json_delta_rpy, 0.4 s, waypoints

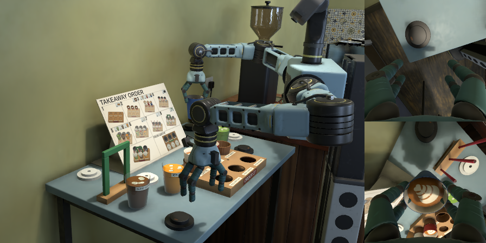R 501 -338 198, 1 -1 -100, -95 -30 -1, 62, tips 19 -38 131, 19 40 131, -19 40 131, -19 -38 131. L 331 386 131, 0 0 -100, -64 -77 0, 85, tips 19 51 131, 19 -50 131, -19 -51 131, -19 50 131. Base. Camera 192 1308 612, 21 -93 -30, -97 -23 4

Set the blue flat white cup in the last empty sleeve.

{"right": {"position": {"x": -110.0, "y": 141.0, "z": 9.0}, "rotation": {"roll": 0.3, "pitch": 0.3, "yaw": -1.3}, "grip": 0.42, "thumb": {"thumb_x": -0.1, "thumb_y": 9.1, "thumb_z": -0.8}, "index": {"index_x": 0.0, "index_y": -13.7, "index_z": -1.0}, "middle": {"middle_x": 0.0, "middle_y": -13.5, "middle_z": -1.0}, "ring": {"ring_x": 0.0, "ring_y": 13.1, "ring_z": -1.2}}, "left": {"position": {"x": -0.1, "y": 0.2, "z": 0.1}, "rotation": {"roll": 0.0, "pitch": -0.1, "yaw": 0.0}, "thumb": {"thumb_x": 0.0, "thumb_y": 0.7, "thumb_z": 0.0}, "index": {"index_x": 0.0, "index_y": -0.4, "index_z": 0.0}, "middle": {"middle_x": 0.0, "middle_y": -1.3, "middle_z": -0.1}, "ring": {"ring_x": 0.0, "ring_y": 1.2, "ring_z": -0.1}}}
